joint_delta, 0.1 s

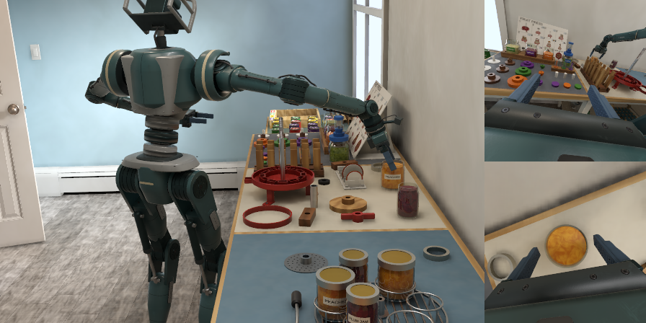R joints 114 103 -132 68 -107 52 49, 255 -789 93, 13 -40 -91, -95 -30 0, 104. L joints 51 60 -88 113 11 23 -136, 392 60 172, 25 -96 -9, -97 -25 1, 92. Torso joints 462. Base. Camera -1709 -1301 699, 83 47 -28, 48 -88 -5

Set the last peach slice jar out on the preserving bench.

R500500500500500500500460 B500500500
